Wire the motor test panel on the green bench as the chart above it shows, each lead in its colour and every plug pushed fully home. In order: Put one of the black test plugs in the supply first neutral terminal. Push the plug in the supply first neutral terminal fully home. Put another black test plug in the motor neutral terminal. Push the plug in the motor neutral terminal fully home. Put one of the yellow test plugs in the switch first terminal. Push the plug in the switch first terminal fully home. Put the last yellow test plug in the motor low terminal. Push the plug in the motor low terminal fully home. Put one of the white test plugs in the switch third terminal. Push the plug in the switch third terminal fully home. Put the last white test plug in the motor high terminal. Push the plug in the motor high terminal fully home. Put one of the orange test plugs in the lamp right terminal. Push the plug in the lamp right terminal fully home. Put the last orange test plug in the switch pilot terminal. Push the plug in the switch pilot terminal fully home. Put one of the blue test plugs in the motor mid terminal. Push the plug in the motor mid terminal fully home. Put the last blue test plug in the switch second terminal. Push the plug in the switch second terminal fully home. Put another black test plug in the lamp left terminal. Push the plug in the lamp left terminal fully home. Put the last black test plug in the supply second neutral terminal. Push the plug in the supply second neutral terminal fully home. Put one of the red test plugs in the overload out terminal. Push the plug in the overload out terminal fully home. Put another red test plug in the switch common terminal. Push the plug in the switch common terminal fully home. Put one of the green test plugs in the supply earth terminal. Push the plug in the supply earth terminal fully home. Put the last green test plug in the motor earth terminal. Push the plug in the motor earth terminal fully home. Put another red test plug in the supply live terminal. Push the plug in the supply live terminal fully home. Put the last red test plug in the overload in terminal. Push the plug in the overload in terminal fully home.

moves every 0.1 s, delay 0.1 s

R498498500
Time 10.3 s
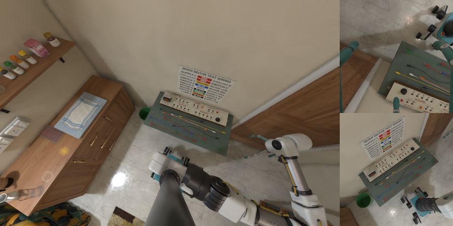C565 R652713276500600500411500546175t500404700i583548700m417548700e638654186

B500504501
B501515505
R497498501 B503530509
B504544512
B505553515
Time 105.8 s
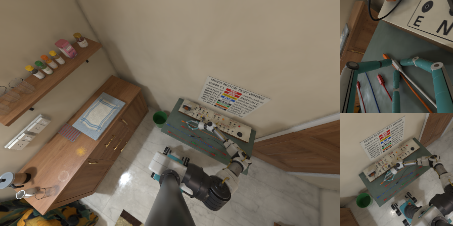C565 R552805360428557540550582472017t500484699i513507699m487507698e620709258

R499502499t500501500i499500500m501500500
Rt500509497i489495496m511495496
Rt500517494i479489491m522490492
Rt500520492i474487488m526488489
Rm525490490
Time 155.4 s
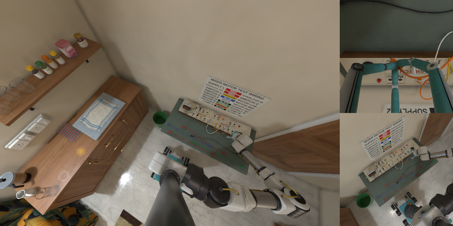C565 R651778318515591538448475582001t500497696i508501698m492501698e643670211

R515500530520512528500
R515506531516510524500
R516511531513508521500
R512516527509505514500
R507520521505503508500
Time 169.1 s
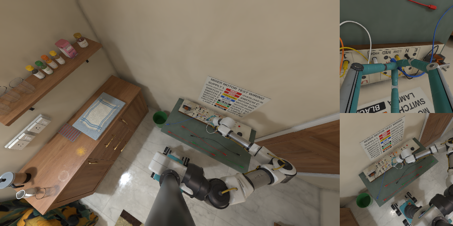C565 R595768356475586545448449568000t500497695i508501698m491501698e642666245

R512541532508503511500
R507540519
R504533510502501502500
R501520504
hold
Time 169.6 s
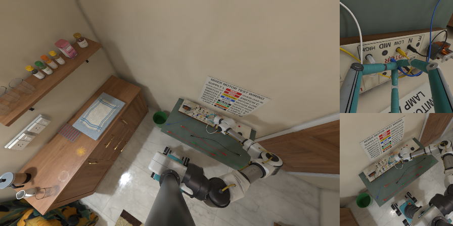C565 R599784368465577554458436564000t500497695i508501698m491501698e638676253

hold
hold
hold
hold
R497499498
hold
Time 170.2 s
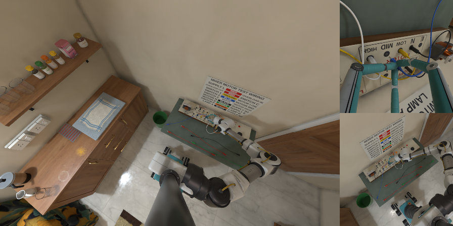C565 R599785368466577554458436564000t500497695i508501698m491501698e637677254

hold
R497499499
hold
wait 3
R499503498504500500500
R499506497508500500500
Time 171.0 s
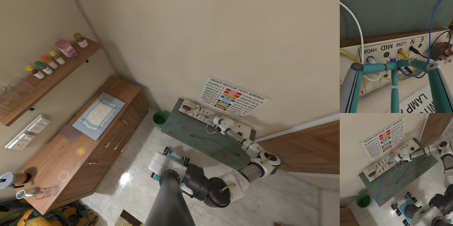C565 R599785368466577554458436564000t500497695i508501698m491501698e637677254

R499508496507500500500
R498506498
R497505500502500500500
R497505500
R498505499
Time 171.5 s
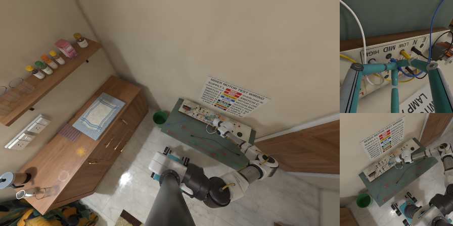C565 R599788368465572560458431559000t500497695i508501698m491501698e637682251

R498505498
R497505497
R497506497
hold
hold
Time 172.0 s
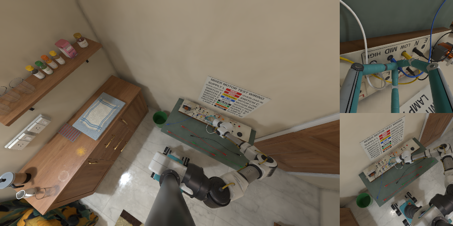C565 R599790368465572560458431559000t500498695i508502698m491501698e637683251

hold
R498501498
hold
Ri476488489m524490489
R498500499t500505498i483492492m518494492
Rt500494502i496500498m505501498
Rt500487504i505506501m496506501
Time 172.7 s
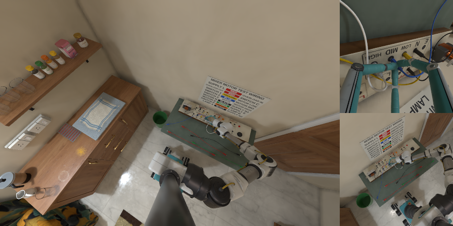C565 R599791368465572560458431559000t500498695i508502698m491501698e636684251

R497499499t500487504i507507502m494507502
Ri507506502m493507502
R497498500499500499500m496504501
R496497501493500495500i501500500m499501500
R495495504486501491500i499499500m501499500e496487522
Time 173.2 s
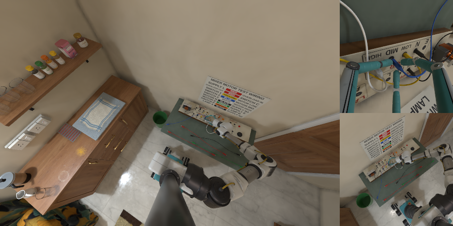C565 R599791368465573560458431559021t500484699i515509699m485509700e636684251

R493493507478501486500e491480538
R492493508474501483500e484475554
R492494508471502481500
R493494508471502480500
R493494508473502481500
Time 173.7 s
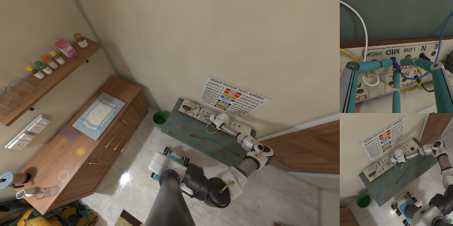C565 R598791369482592534449462577020t500484699i514508699m486508699e631676268

R493495506477501484500t500503500i498499500m502499500
R495496503485501490500t500505500i496498500m504498500
R497498501492500495500i496498500m504498500
R499500499t500505500i496498500m504497500
R500501499t500505500i496498500m504497500
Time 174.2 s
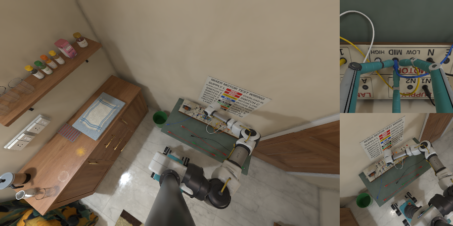C565 R599790369502600505446497584012t500488699i511506699m489507699e618672287

R499502499t500501500i496498500m500499500
R499502499t500501499i498499499m502499499
R498503499t500509497i489493495m513493495
R499504499t500517493i481488490m523488490
R499504498i480488491m522488490
